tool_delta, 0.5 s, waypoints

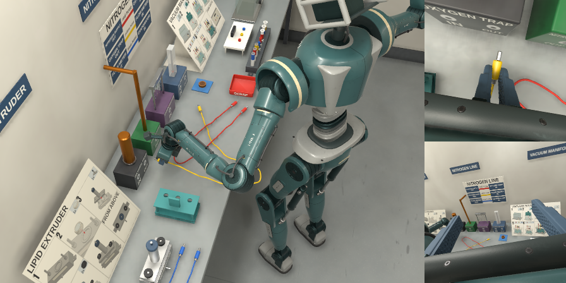R 507 839 1598, -100 7 4, 4 -3 100, 110. L -204 1421 1094, -30 95 11, 31 -1 95, 12. Base. Camera 1497, -1 77 64, 100 1 0

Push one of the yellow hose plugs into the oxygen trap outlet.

R500500500 L504499513502500496488 B500500500
